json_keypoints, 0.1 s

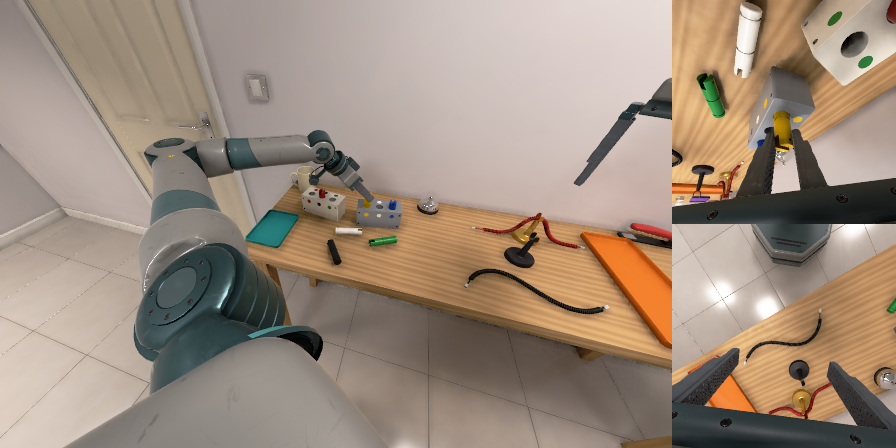R 713 45 345, 0 0 -100, 0 100 0, 128. L 573 551 124, 63 -14 -76, 21 98 0, 24. Camera 103 73 559, 44 62 -65, 82 -58 0
{"right": {"points": [712.9, 45.1, 465.2, 712.7, -29.1, 345.4, 712.7, 118.9, 345.1]}, "left": {"points": [497.8, 567.3, 216.0, 578.0, 572.5, 124.2, 568.7, 529.3, 124.3]}}

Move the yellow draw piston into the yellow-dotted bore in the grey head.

{"right": {"points": [713.2, 45.1, 464.9, 713.0, -29.0, 345.0, 713.1, 119.0, 344.9]}, "left": {"points": [499.0, 567.9, 194.5, 575.4, 560.3, 101.7, 571.0, 540.8, 101.9]}}
